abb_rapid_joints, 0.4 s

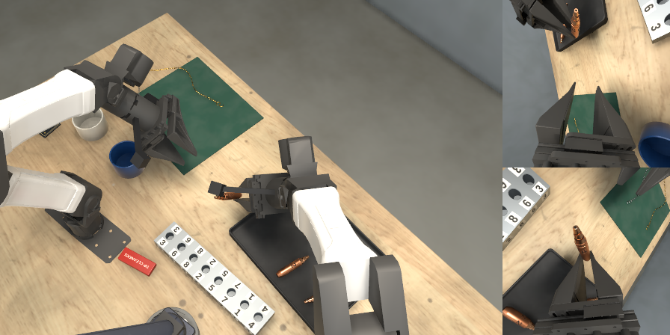R joints 45 11 115 25 69 92, 277 66 931, 7 58 -81, 64 60 48, 14. L joints -7 -26 140 43 51 46, 270 192 961, 36 -59 -72, -57 47 -67, 36. Camera -37 -208 1759, 40 31 -86, 61 -79 0
T_ROB_R: MoveAbsJ [45.5,11.1,114.6,24.9,69.1,92.5], vmax, fine, tool0;
T_ROB_R: g_MoveTo 13.8;
T_ROB_L: MoveAbsJ [-6.9,-25.6,140.3,43.3,51.0,46.1], vmax, fine, tool0;
T_ROB_L: g_MoveTo 36.0;

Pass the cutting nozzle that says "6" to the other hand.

T_ROB_R: MoveAbsJ [45.6,9.7,120.6,14.1,64.8,106.7], vmax, fine, tool0;
T_ROB_R: g_MoveTo 3.8;
T_ROB_L: MoveAbsJ [0.0,-31.4,150.0,31.1,48.9,75.8], vmax, fine, tool0;
T_ROB_L: g_MoveTo 36.2;
